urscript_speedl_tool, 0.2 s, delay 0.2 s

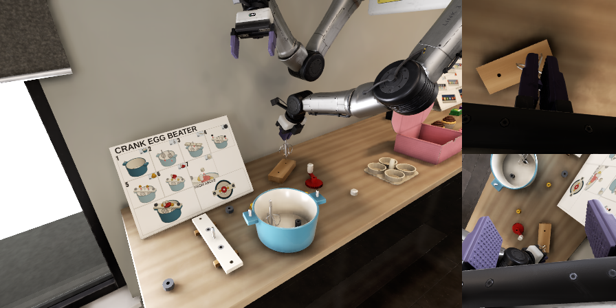R 54 61 766, -17 87 -47, -94 0 34, 94. L 170 397 939, -25 84 48, 89 0 46, 7. Base. Camera 555, -5 44 90, 99 11 0

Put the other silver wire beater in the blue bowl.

speedl(in_tool([0.000, 0.000, 0.000, 0.00, 0.00, 0.00]), a=5) # right
rq_move(0) # right
speedl(in_tool([-0.124, -0.130, -0.177, 0.01, -0.03, -0.06]), a=5) # left
rq_move(255) # left
set_base([0.000, 0.000, 0.00])
